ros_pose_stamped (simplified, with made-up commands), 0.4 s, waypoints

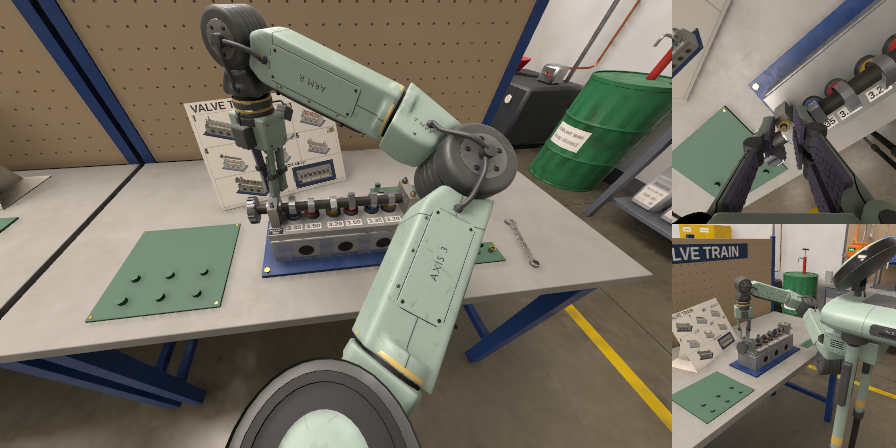R 659 78 178, 0 0 -100, -62 -78 0, 21. Base. Head -7 45. Camera 237 -10 459, 70 -9 -70, -12 -99 0
pose: {position: {x: 0.6592, y: 0.0777, z: 0.1778}, orientation: {x: 0.944, y: -0.329, z: 0.001, w: 0.000}}
gripper: {position: 0.0205}
base: {forward: 0.0000, left: 0.0000, turn_left: 0.000}
head: {pan: -0.122, tilt: 0.781}

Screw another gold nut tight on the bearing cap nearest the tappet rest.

pose: {position: {x: 0.6595, y: 0.0806, z: 0.1770}, orientation: {x: 0.988, y: 0.152, z: -0.001, w: 0.000}}
base: {forward: -0.0001, left: 0.0000, turn_left: 0.000}
head: {pan: -0.121, tilt: 0.781}
